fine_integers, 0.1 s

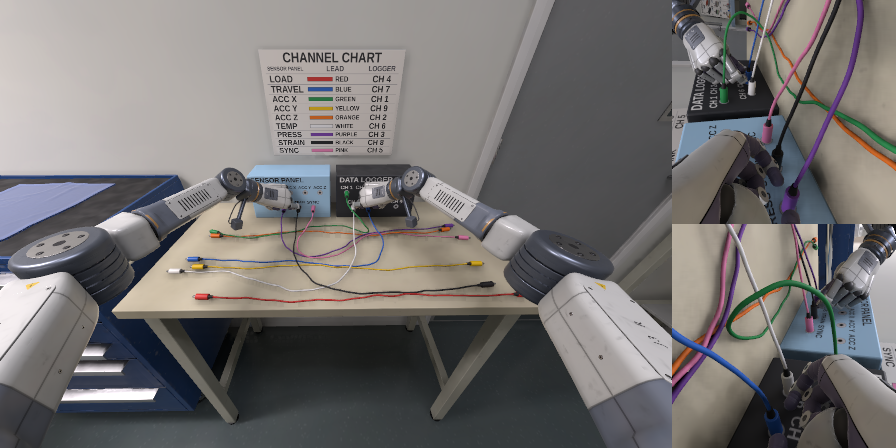R 817 -110 52, 73 2 -69, -3 100 0, 14, tips 19 26 107, 17 66 108, 6 44 67, -10 42 59, -22 40 53. L 814 177 47, 73 -1 -69, 1 100 0, 14, tips 19 -26 107, 17 -66 108, 7 -44 67, -10 -43 59, -22 -40 53. Base. Head 0 34. Camera 140 0 432, 83 0 -56, 0 -100 0
81711,-10955,5151,-353,23280,160,1410,1854,2609,10652,1735,6635,10803,623,4403,6685,-975,4179,5894,-2184,4012,5258,81442,17696,4704,82,23275,-43,1395,1880,-2587,10680,1733,-6614,10803,672,-4350,6694,-978,-4273,5861,-2167,-3985,5330,0,0,0,3,5881

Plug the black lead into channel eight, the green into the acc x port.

78330,-11388,7432,537,23282,-346,1237,1751,2775,10653,1699,6604,10779,623,4353,7227,-977,4047,6426,-2122,3997,5626,79189,17742,6684,-171,23325,59,1181,1783,-2818,10680,1745,-6610,10776,622,-4357,7275,-978,-3965,6251,-2129,-3855,5710,1,-17,2,31,5902
